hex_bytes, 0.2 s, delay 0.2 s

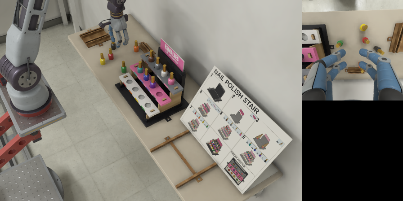R -151 1065 1275, 0 100 0, -52 0 85, 32, tips 18 -24 146, 18 24 147, -18 24 146, -18 -24 147. Base. Camera 1215, 0 77 64, 100 -1 0

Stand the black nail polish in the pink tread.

7F0A0C8BA800800800BED800800800800800800800800800800800800800800800
